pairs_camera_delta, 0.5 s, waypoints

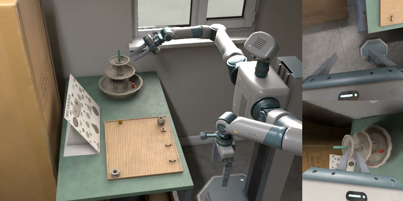R -114 -281 2242, -83 53 18, 53 63 57, 30. L 286 297 1460, 0 81 58, -12 -58 81, 128. Base. Camera 1321, 0 -82 -58

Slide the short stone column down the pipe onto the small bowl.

R: position x=+3 y=+134 z=-142 rotation rx=+11.5 ry=-9.1 rz=-10.5 grip=+34 | L: position x=-1 y=+0 z=+0 rotation rx=+0.0 ry=+0.0 rz=+0.0 | base forward=+0 left=+0 turn_left=+0.0
